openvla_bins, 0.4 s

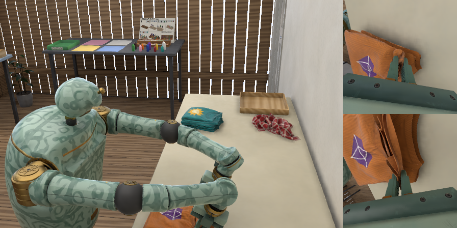R 92 391 1218, -33 75 58, 89 45 -7, 7. L 125 336 1349, -40 84 36, 89 45 -7, 9. Base. Camera 919, -3 -92 -40

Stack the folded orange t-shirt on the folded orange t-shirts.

128 127 128 128 129 126 68 128 128 128 126 129 126 50 128 128 128
